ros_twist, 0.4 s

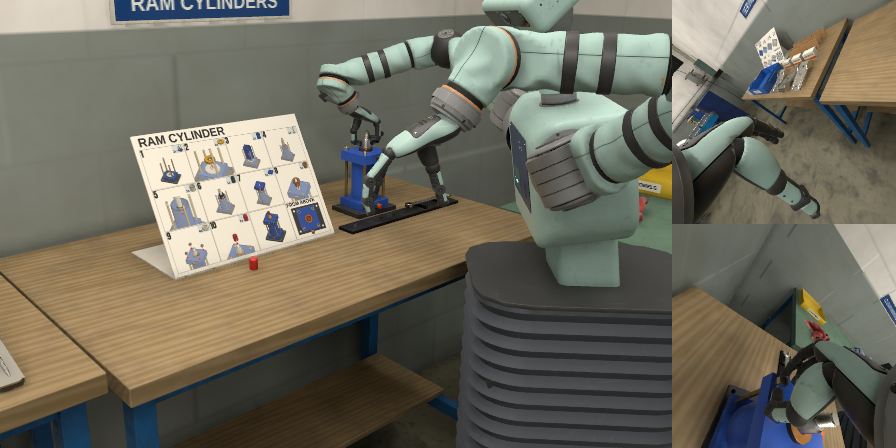R 421 -519 159, 0 0 -100, -90 -43 0, 11, tips 14 23 90, 15 56 92, 5 37 62. L 329 436 308, 0 0 -100, -94 -35 0, 81, tips 13 10 103, 18 -89 104, 3 -90 105. Base. Camera 346 1295 576, 8 -94 -33, -100 -9 1

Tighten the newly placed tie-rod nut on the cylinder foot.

right_twist: {linear: {x: -0.002, y: 0.000, z: 0.001}, angular: {x: 0.00, y: 0.00, z: -0.04}}
right_gripper: {position: 0.010}
right_thumb: {thumb_x: 0.001, thumb_y: 0.005, thumb_z: -0.001}
right_index: {index_x: 0.000, index_y: -0.004, index_z: 0.000}
right_middle: {middle_x: 0.000, middle_y: 0.000, middle_z: 0.000}
left_twist: {linear: {x: -0.002, y: -0.001, z: 0.001}, angular: {x: 0.00, y: 0.00, z: 0.00}}
left_gripper: {position: 0.081}
left_thumb: {thumb_x: 0.000, thumb_y: 0.000, thumb_z: 0.000}
left_index: {index_x: 0.000, index_y: 0.000, index_z: 0.000}
left_middle: {middle_x: 0.000, middle_y: 0.000, middle_z: 0.000}
cmd_vel: {linear: {x: 0.000, y: 0.000}, angular: {z: 0.000}}
